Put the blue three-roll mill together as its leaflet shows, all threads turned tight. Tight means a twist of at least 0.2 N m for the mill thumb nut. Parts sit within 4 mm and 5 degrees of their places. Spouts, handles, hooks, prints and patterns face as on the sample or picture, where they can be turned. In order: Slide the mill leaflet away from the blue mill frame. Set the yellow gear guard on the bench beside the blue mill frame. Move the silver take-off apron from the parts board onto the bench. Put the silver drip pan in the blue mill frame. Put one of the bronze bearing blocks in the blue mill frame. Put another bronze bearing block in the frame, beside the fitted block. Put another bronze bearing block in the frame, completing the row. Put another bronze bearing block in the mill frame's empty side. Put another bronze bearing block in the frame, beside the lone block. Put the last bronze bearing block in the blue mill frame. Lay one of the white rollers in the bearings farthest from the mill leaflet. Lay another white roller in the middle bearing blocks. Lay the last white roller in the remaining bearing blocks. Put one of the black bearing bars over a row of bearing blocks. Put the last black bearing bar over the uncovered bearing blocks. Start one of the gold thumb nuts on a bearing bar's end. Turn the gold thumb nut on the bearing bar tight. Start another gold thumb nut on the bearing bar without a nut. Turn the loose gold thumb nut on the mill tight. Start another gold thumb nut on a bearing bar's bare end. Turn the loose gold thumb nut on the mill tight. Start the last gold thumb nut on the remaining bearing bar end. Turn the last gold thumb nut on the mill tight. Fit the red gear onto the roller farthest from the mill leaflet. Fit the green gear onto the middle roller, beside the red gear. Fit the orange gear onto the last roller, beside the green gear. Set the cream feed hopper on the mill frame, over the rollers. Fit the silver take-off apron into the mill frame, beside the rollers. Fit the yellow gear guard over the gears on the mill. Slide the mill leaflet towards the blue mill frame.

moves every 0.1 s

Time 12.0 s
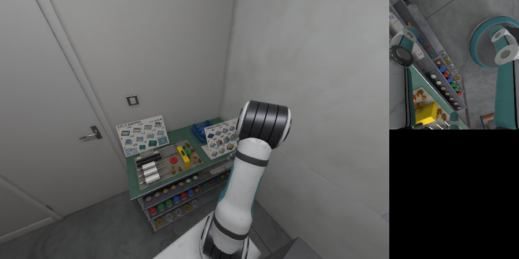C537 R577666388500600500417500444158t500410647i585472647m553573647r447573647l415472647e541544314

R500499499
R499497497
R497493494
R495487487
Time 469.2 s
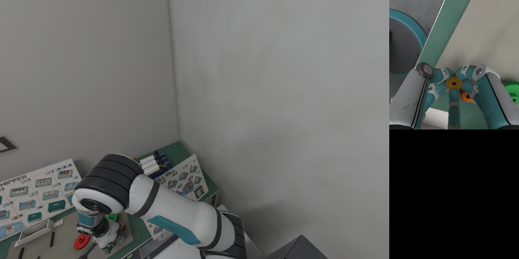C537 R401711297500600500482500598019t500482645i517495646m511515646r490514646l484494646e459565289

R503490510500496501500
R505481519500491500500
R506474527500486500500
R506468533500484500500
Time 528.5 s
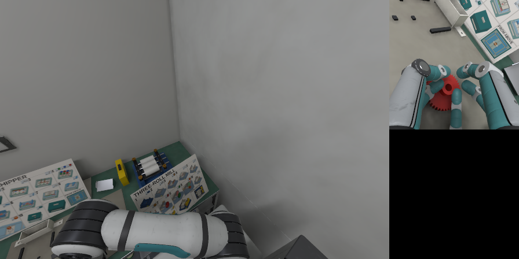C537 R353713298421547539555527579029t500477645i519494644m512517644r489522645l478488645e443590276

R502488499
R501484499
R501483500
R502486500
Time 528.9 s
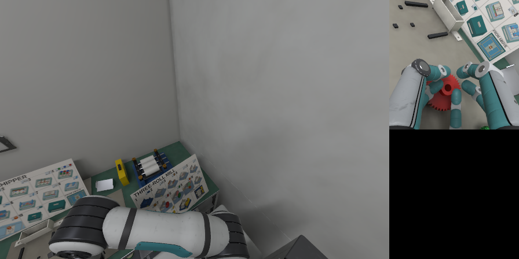C537 R352707298420546539554527579030t500477645i519494644m512517644r489522646l477489645e445586276

R501489500
hold
R501497500
hold
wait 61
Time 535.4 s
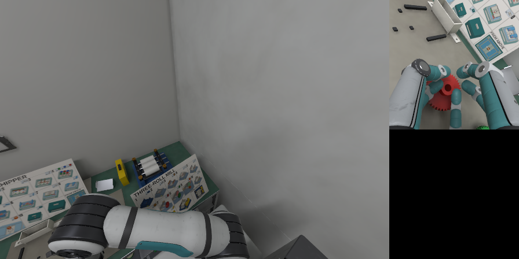C537 R353705298420546539555527579030t500477645i519494644m512517644r489522646l477489645e446584276

R504493500
R508484499
R513472499500500501500
R517461499499500502500
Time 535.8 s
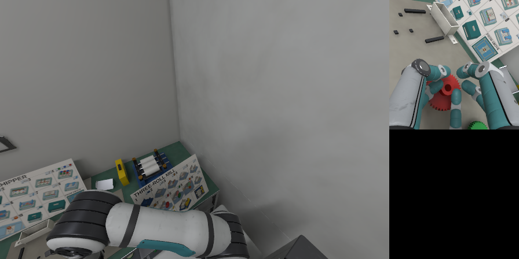C537 R356699298420546539554527579030t500477645i519494644m512517644r489522646l477489645e450578276

R520453499499500502500
R522450499499500502500
R522449499498501502500
R522449499496501502500
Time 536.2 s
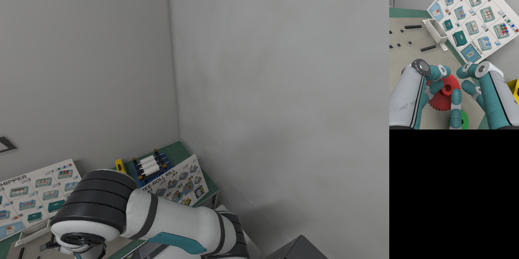C537 R364677298419544538554531578030t500477645i519494644m512517644r489522646l477489645e464560276

R522451501493502502500
R523456505491504501500
R524467515489506499500
R526478525487508498500
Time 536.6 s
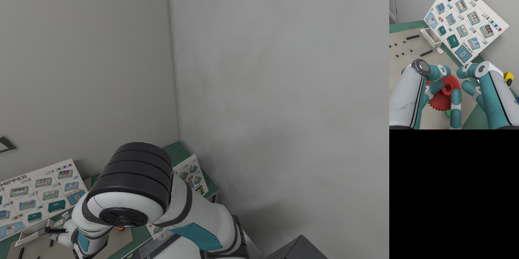C537 R374659301420549536557542570030t500477645i519494644m512517644r489522646l477489645e483545279

R527489534487510497500
R528496539487512496500
R528498541486513496500
R528498541486513497500
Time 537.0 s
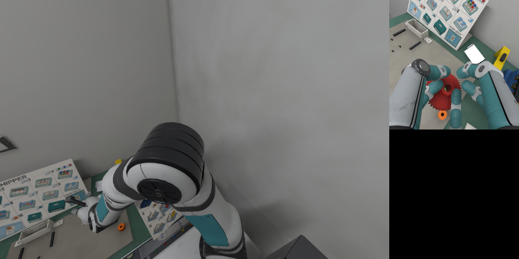C537 R386657317430561537570551549030t500477645i519494644m512517644r489522646l477489645e495540284

R528499540486513498500
R527499539486513499500
R527499539487513499500
R527499539487513499500
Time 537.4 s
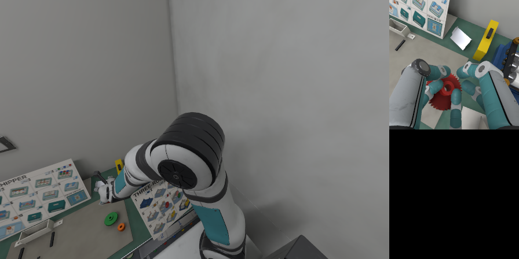C537 R398657335439570536579557523030t500477645i519494644m512517644r489522645l477489645e502538288

R527499539487513500500
R528500539487513501500
R528500538487513501500
R527500538487513502500
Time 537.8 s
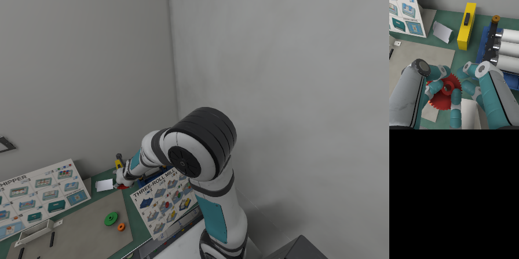C537 R409656352445577532580559495030t500477645i519494644m512517644r489522645l476489645e506538292

R527501538487514502500
R528501538487514502500t500501500i499501500m499499500r500496499l503503499
R528500539487513502500
R528500539487513503500t500498501i503499502m502503502r498503502l496499502
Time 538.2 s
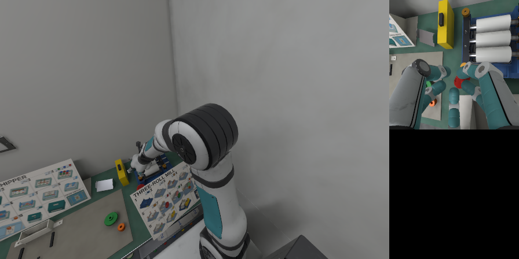C537 R421657369449582526574558466026t500478645i519494644m512516644r488517644l480494644e507539298

R528500539487513504500t500501502i500500503m501501503r499501503l499499503
R529500539487513504500i499500501m500500502r500500502l500500502
R529499540487512505500t500503501i496501501m498498501r502498501l503501501
R529499540487512506500t500505500i496501500m497496500r503496500l505502500
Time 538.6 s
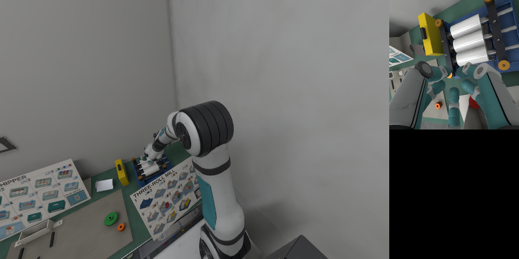C537 R432657387448583519562552441027t500479647i519494647m512517647r487518647l479493647e508541307

R530500541488512507500r503496500l505502500
R531500542488511508500t500503498i496501498m498497498r502497498l504501498
R532499543488510509500t500505498i493502497m496494497r504494497l507502497
R531500544488510510500t500501500i501500500m500499500r500499500l501500500
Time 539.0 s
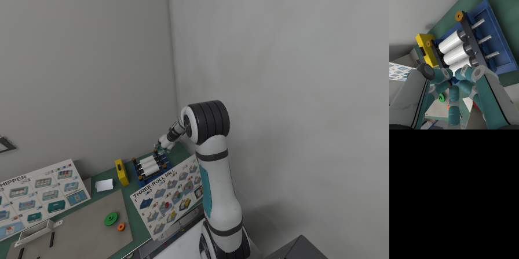C537 R445657405441579512544545422016t500484645i514495646m509513645r491513645l484495645e510546321

R528504542489509510500t500499501i502499501
R524510539489507510500
R515521533489504509500
R505533528490502508500
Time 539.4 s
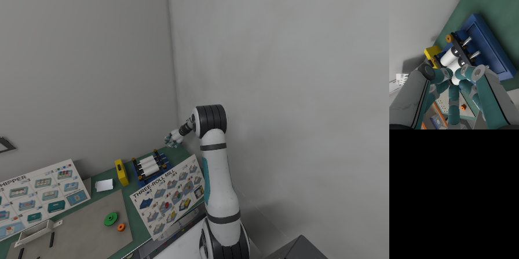C537 R454662423430572505530535411017t500483646i516495646m510513646r490513646l484495646e514558338

R497542523492500507500
R493547520494499505500
R491548519496499503500
R491548519497499502500
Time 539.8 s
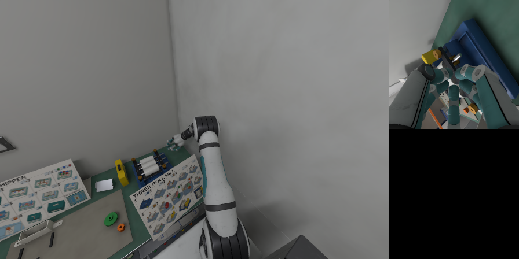C537 R452683432425566496528527408017t500483646i516495646m510513646r490513646l484495646e512579354

R491545517
R492540515
R495528511
R497517506
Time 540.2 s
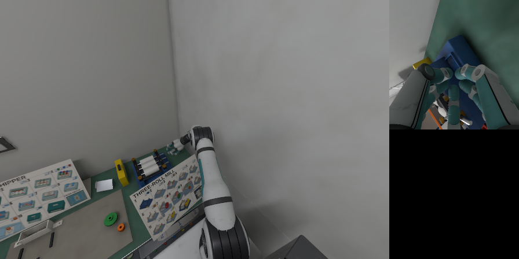C537 R448700439425565494529525408017t500483646i516495646m510513646r490513646l484495646e510598362

R499506503
R500501500
hold
hold
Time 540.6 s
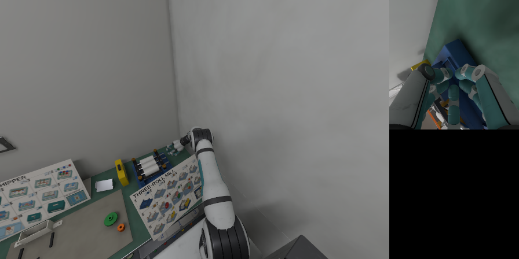C537 R448702440425565495528526408017t500483646i516495646m510513646r490513646l484495646e510600363

hold
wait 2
R499498498
hold
R500499499
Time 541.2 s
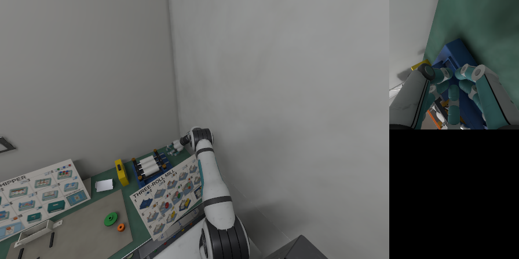C537 R447702440425566495528526408017t500483646i516495646m510513646r490513646l484495646e510600362

hold
hold
R500496497501498500500t500496500i504499500m502504500r498504500l496499500
R500492494503495500500t500493500i507498500m505507500r496507500l493498500
R500485490506492500500t500490500i510497500m506509500r494509500l490497500
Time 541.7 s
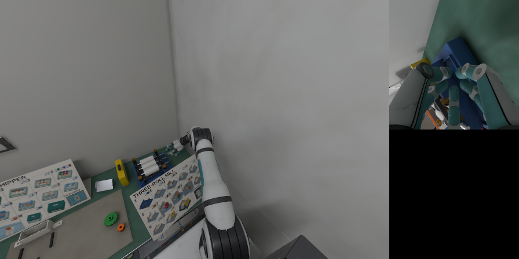C537 R447701439425566494532528409024t500479646i519494646m511516646r489516646l481494646e510599362

R500480486508489499500t500489500i511496500m507510500r493510500l489496500
R499476484509487499500t500489500i512496500m507510500r493510500l488496500
R499474482510485499500t500489500i512496500m507510500r493510500l488496500
R499474482510484499500t500491500i509497500r494508500
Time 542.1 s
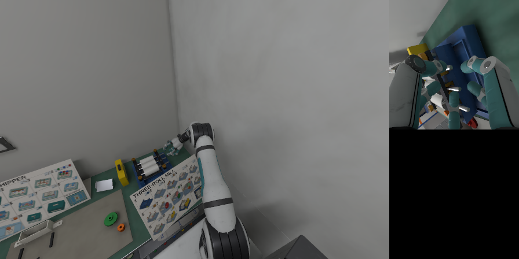C537 R447691432427568489548540422051t500466646i531490646m519527646r481527646l468490646e509588358

R499474482510484499500t500495500
R499475483510485499500
R500474483510485500500m501501500
R500474482510484500500
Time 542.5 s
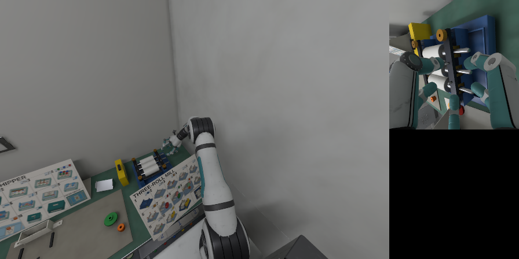C537 R447680425431571483565550443062t500461646i537488646m522531646r477532646l463488646e509578353

R499475482510484500500
R499479481510484500500
R499483479509484500500
R499488476507483500500
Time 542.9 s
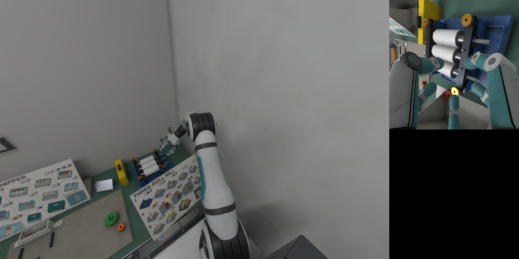C537 R447671416436574478576557469062t500461646i537488646m523531646r477532646l463488646e508569347

R498493472506482500500
R498497470505482500500
R499499470505482500500
R499499470505482501500
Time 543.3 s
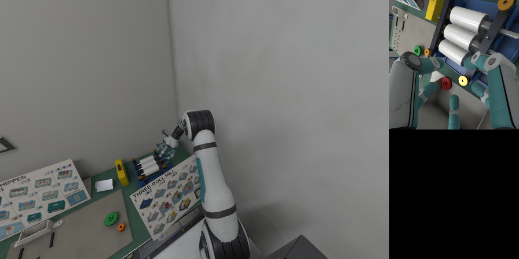C537 R446670403443576468581559496062t500461646i537488646m523531646r477532646l463488646e506565342

R498499470504482501500
R498499471503482501500
R498499471504482502500
R499499471504482502500
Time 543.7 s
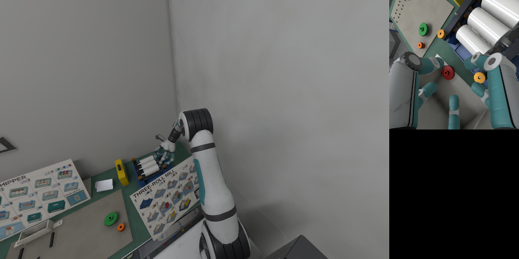C537 R445670390452577459577560522062t500461646i537488646m523531646r477532646l463488646e504561338

R499499471503482502500
R499500472502482502500
R498500473502482502500
R498503475502481502500
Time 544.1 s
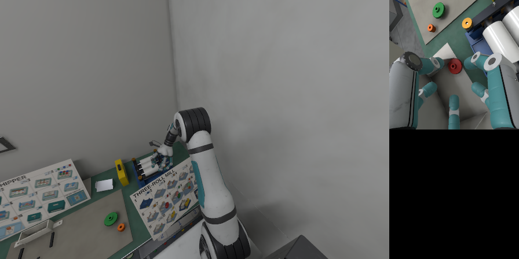C537 R445670378462578450566561545062t500461646i537488646m523531646r477532646l463488646e501559335

R499508476501481502500
R499515479500482503500
R499519482500482503500
R500522484499482503500
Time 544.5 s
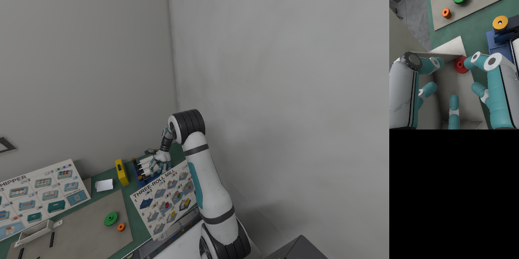C537 R444676368475577442547562562062t500461646i537488646m523531646r477532646l463488646e496562335

R499523484498482503500
R499524484498482503500
R499523484498482503500
R500523485498482504500
